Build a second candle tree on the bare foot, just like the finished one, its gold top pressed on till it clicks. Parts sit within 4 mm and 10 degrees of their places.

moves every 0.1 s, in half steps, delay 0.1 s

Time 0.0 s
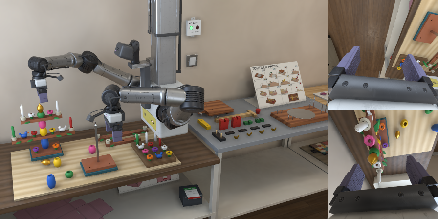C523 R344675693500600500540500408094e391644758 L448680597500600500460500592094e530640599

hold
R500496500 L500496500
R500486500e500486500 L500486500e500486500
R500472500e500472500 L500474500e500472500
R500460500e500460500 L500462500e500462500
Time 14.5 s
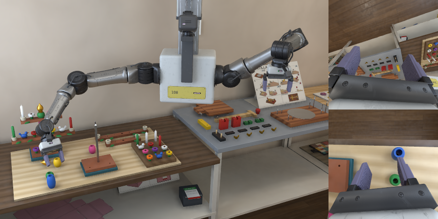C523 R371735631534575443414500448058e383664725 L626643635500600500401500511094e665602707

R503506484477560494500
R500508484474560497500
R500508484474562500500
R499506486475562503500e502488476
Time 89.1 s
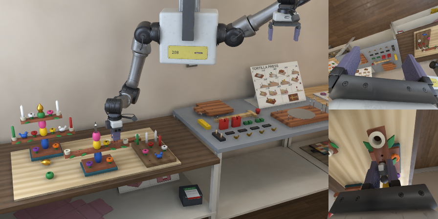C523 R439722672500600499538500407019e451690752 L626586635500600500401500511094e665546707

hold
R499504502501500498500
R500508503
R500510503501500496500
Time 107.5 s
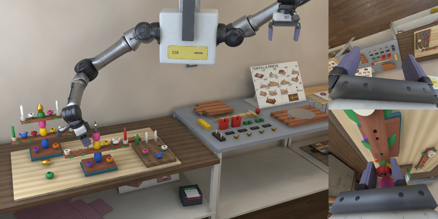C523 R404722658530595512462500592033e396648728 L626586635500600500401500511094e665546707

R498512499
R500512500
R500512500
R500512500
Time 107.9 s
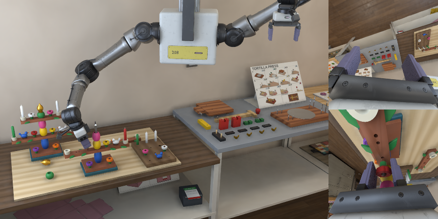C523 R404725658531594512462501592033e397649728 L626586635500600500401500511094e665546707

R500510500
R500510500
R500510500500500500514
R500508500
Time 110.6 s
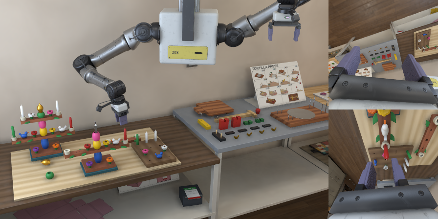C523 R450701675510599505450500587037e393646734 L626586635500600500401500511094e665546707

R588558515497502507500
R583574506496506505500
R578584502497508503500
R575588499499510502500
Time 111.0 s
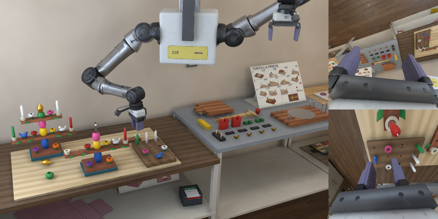C523 R469712678504600502451500587037e406662731 L626586635500600500401500511094e665546707

R575588497500510503500
R572586497499510504500
R569582497497508503500e575552499
R557568500499508502500
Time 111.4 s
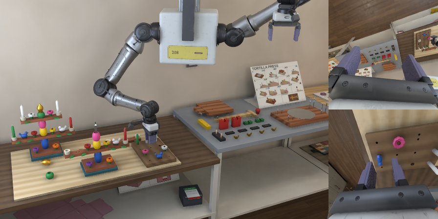C523 R485731678501600501457500590037e422676728 L626586635500600500401500511094e665546707

R542550498499506502500
R523526498
hold
hold
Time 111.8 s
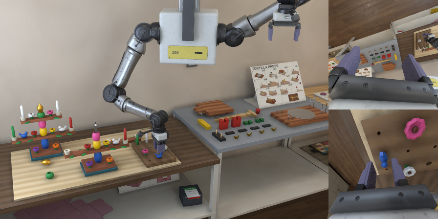C523 R495742677500600500461500592037e432682728 L626586635500600500401500511094e665546707

hold
hold
hold
R500514500
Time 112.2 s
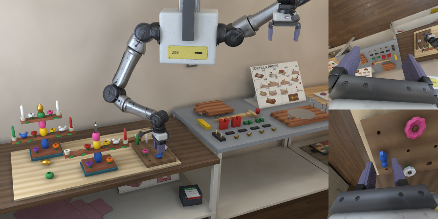C523 R495742678500600500461500592037e432682728 L626586635500600500401500511094e665546707

R500526500
R500534500500498500500
R500536500
R500534500
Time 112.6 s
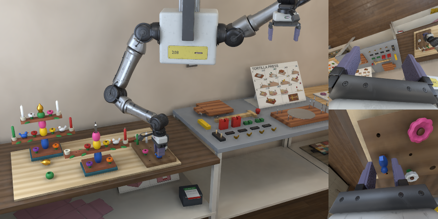C523 R495748677500600500460500592037e433683728 L626586635500600500401500511094e665546707

R502528501500498500477
R500516500
R500508500
hold
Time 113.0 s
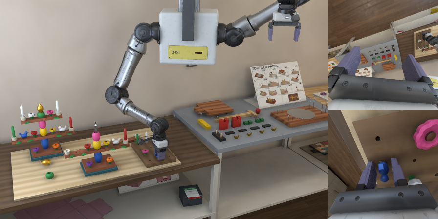C523 R495753677500600500459500591031e435684728 L626586635500600500401500511094e665546707

hold
hold
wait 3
R498486499
R500470500
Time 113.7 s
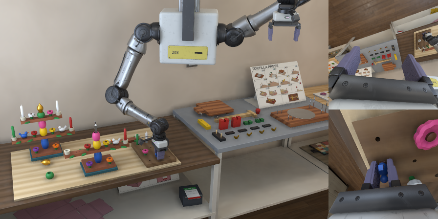C523 R495753678500600500459500591019e435684728 L626586635500600500401500511094e665546707

R498454499
R496444499
R469436490
R438432481500498500500
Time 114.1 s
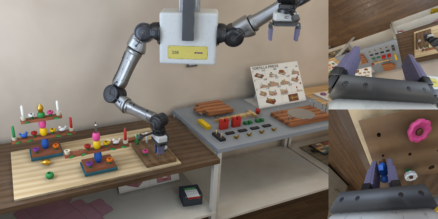C523 R495744678500600500460500591019e432682728 L626586635500600500401500511094e665546707

R418428474
R409428472500496500500
R406430473
R405428471500496500500
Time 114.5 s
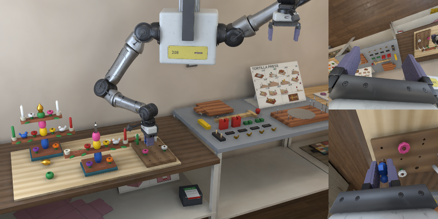C523 R479729673500600499458501591019e418673727 L626586635500600500401500511094e665546707

R406428473
R406428473500496500500e444438506
R406428473
R405430471500496503500
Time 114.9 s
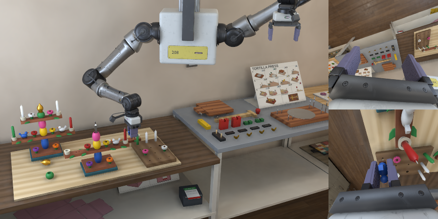C523 R459714667500600499456501590019e404660728 L626586635500600500401500511094e665546707

R402434469
R400440468500500500500
R397448465
R395454464500502500500
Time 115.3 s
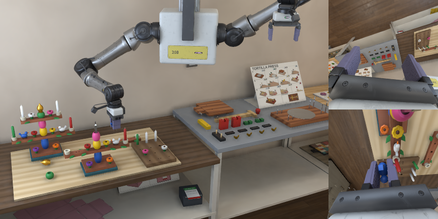C523 R438700660499600499454500589019e394645729 L626586635500600500401500511094e665546707

R395458461500504500500
R394460460
R395464464499504502500
R402476469499504502500
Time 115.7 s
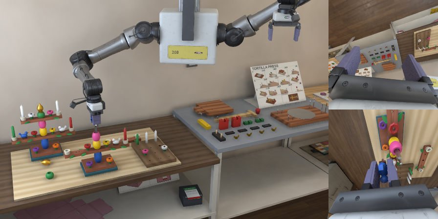C523 R416690652500600500456500590019e389636729 L626586635500600500401500511094e665546707

R420506481500504500500
R439540492500504500500
R462578508500504500500
R478604518
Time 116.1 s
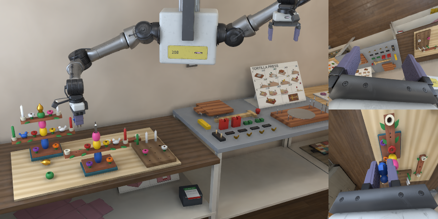C523 R398691648500600499459501591019e389634729 L626586635500600500401500511094e665546707

R484614523500502500500
R487610523500504500500
R490592518
R493568515
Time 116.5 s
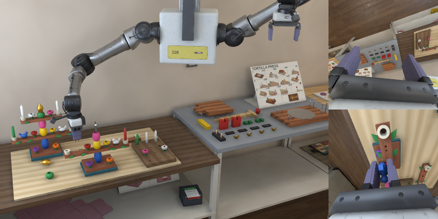C523 R394713652501600500461501592019e392642730 L626586635500600500401500511094e665546707

R497536507499502502500
R497512503
R498500499500500500500
hold
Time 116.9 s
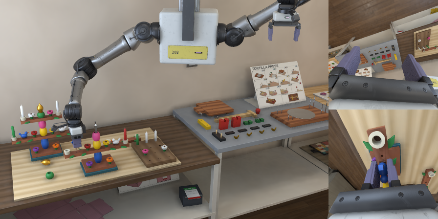C523 R393723654500600499462501592019e394646730 L626586635500600500401500511094e665546707

hold
R502500501
R500504500
R500508500500500503500
R500510497499500504500
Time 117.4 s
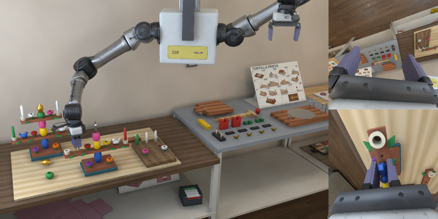C523 R393723654501600499462501592019e394646730 L626586635500600500401500511094e665546707

R503510497499500504500
R501510498
R501510498
R500510500
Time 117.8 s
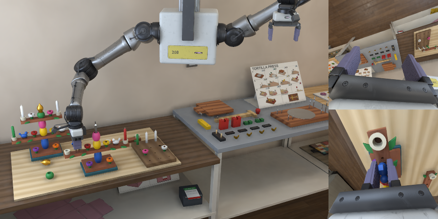C523 R393725653498600499462500592019e395647729 L626586635500600500401500511094e665546707

R500512500
R499512502
R500512500
R500510500500500500515
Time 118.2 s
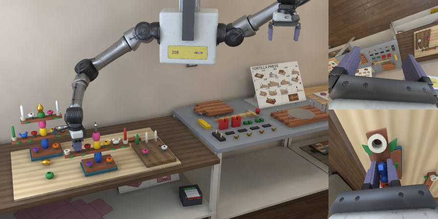C523 R393728653498600499462500592019e396648728 L626586635500600500401500511094e665546707

R500508500
R500504500
R500502500
hold
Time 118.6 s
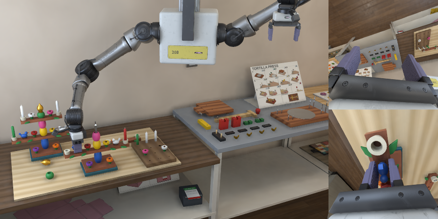C523 R393729653498600499462500592030e397649728 L626586635500600500401500511094e665546707

hold
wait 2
R502484501
R501464506
R499444517501498498500
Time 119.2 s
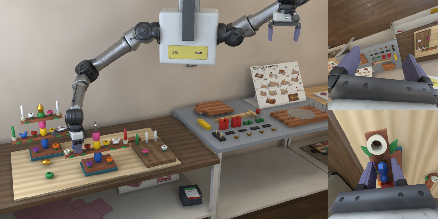C523 R393728653498600499462500592034e396649728 L626586635500600500401500511094e665546707

R500432531
R506426549501498496500
R515430564
R532448572501502496500
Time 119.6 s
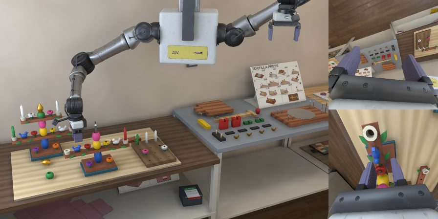C523 R393715660499600499461500592034e390638736 L626586635500600500401500511094e665546707

R550470574503506497500
R570492575503510497500
R580506576501514498500
R586514578500514500500
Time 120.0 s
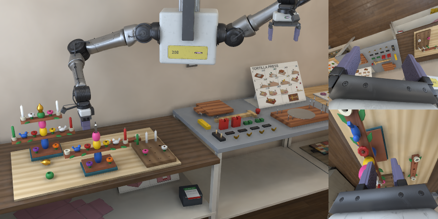C523 R403707675501600500464500593034e384623745 L626586635500600500401500511094e665546707

R587516576500514500500
R587514576500514500500
R586514575500514500500
R584514574500514500500
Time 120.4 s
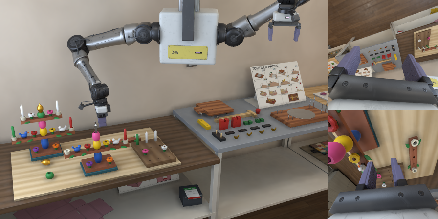C523 R422710691500600500474500597034e383620749 L626586635500600500401500511094e665546707

R586516575500514500500
R586516575500512500500
R584520571501510498500
R580532557500502500500
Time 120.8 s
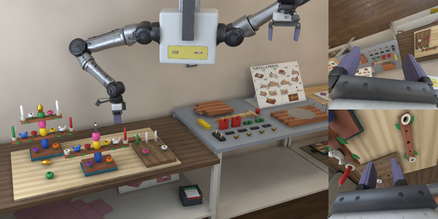C523 R440713708500600500484500599034e385626753 L626586635500600500401500511094e665546707

R574548545500490500500
R567566529500478500500
R557576513502468501500
R547572502500468500500
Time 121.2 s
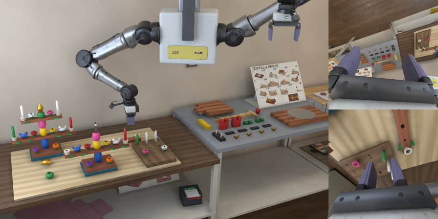C523 R455723718500600500478500598034e393643758 L626586635500600500401500511094e665546707

R536556501501474498500
R517530501500486500500
hold
R498500499500500500500
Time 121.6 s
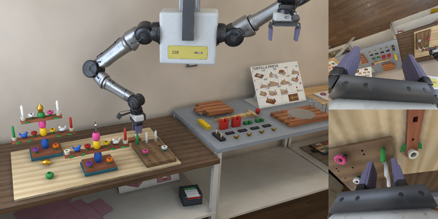C523 R463735718500600500460500592034e400655758 L626586635500600500401500511094e665546707

hold
R500500500
R500502500
R499514502
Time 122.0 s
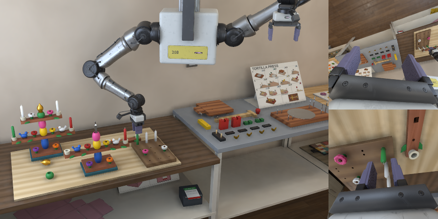C523 R463735718500600500460500592034e400655758 L626586635500600500401500511094e665546707

R500526500
R500538500
R498542499
R498540499
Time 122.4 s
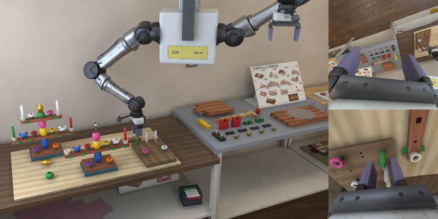C523 R463740718500600500460500592034e402657758 L626586635500600500401500511094e665546707

R500532500500500500475
R500520500
R500510500
R500504500
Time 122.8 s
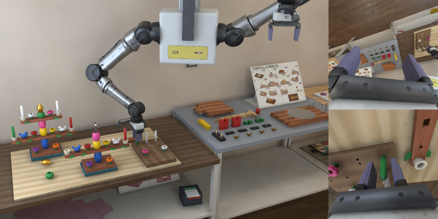C523 R463747718500600500460500592034e404660758 L626586635500600500401500511094e665546707

hold
hold
hold
hold
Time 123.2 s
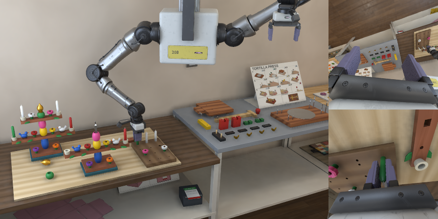C523 R463747718500600500460500592014e405660758 L626586635500600500401500511094e665546707

hold
R500486500500500500496e498496506
R500470500
R500454500
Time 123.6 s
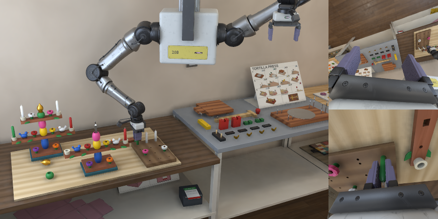C523 R463745718500600500460500592013e404660758 L626586635500600500401500511094e665546707

R497444497
R487434484
R477426468501500498500
R465418451
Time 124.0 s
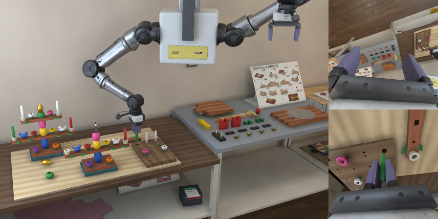C523 R461733716500600500460500592013e400654758 L626587635500600500401500511094e665546707

R457416442501498498500
R450426438500496497500
R438438437501494498500
R425452434500490500500
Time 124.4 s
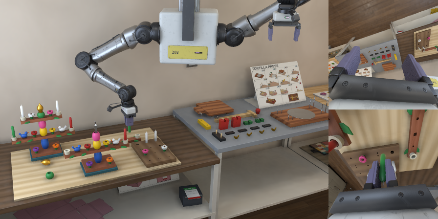C523 R452716704502600500459500591013e392642751 L626586635500600500401500511094e665546707

R416464432499486502500
R411474432499484502500
R406478431499484502500
R403478432497484503500
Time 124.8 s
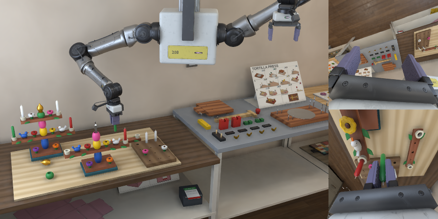C523 R434709689501600501449500586013e386630746 L626586635500600500401500511094e665546707

R405478433497482503500
R408478433497482503500
R407478430497482503500
R406478431497482503500
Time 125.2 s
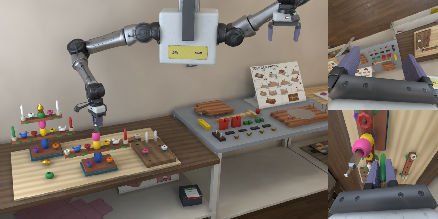C523 R413704675499600499439500579013e384624744 L626586635500600500401500511094e665546707

R406480431497484503500
R409486434499486502500
R417500435499490502500
R427522441500496500500
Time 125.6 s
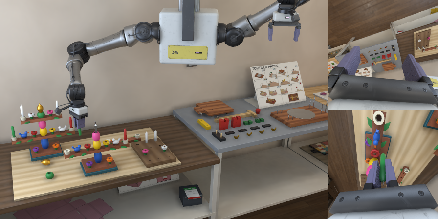C523 R394701660499600498430501572013e385626739 L626586635500600500401500511094e665546707

R440544446503502500500
R457552457503506500500
R473550470503506500500
R486532486501504498500
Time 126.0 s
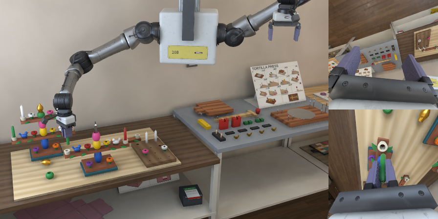C523 R382709650500600499432500573013e390637728 L626586635500600500401500511094e665546707

hold
hold
hold
R500502500
R500506500
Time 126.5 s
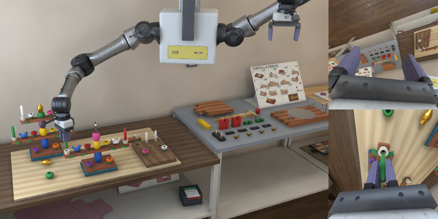C523 R381712648501600500433501574013e392640725 L626586635500600500401500511094e665546707

R500510500
R500510500502500501500
R499510502
R500510500
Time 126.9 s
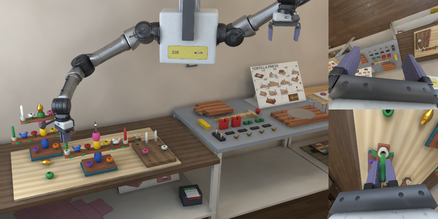C523 R381713648500600500433500574013e393641725 L626586635500600500401500511094e665546707

R502512501
R502512501
R500512500
R498512499
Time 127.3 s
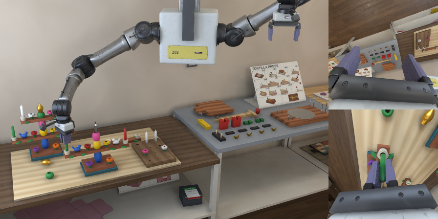C523 R381716649500600500433500574013e393642724 L626586635500600500401500511094e665546707

R498512499501500498500
R500512500
R500512500500500497500
R500512500501500496500
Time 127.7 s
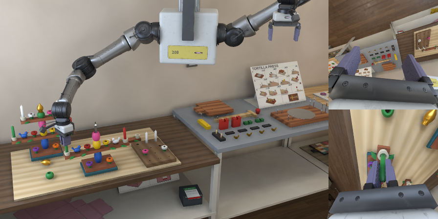C523 R381718648501600501433500574013e394643723 L626586635500600500401500511094e665546707

R500512500
R500514500501500498500
R502516501501500498500
R500514500503500497500
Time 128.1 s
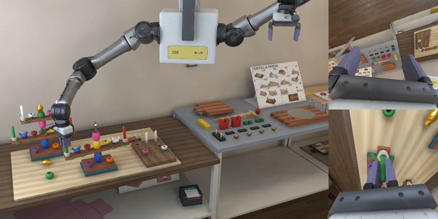C523 R381720648503600501433501574013e395644722 L626586635500600500401500511094e665546707

R500512500
R500510500
hold
R500500503499500502500
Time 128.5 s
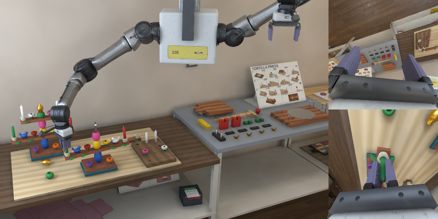C523 R381722648505600502433501574013e396646721 L626586635500600500401500511094e665546707

R500494503496500505500
R502492501498500506500
R502490501498500506514
R503490500499500504500
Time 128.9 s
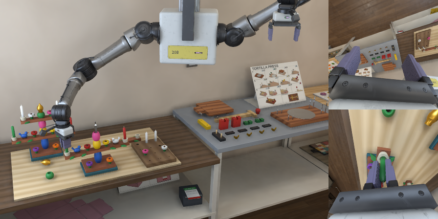C523 R381721648502600501433501574013e396645722 L626587635500600500401500511094e665546707

R500492503
R500496500
hold
hold
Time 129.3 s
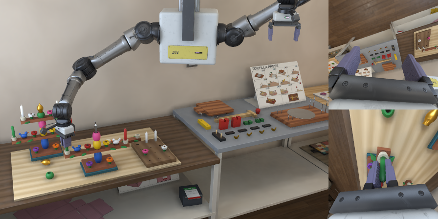C523 R381720649500600500433500574013e395644723 L626586635500600500401500511094e665546707

hold
hold
hold
R503486503
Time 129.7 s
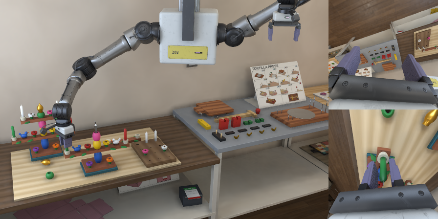C523 R381720649500600500433500574027e395644723 L626586635500600500401500511094e665546707

R508470506500500500522
R520464519500502500500
R538468536500504500500
R554486560501506498500
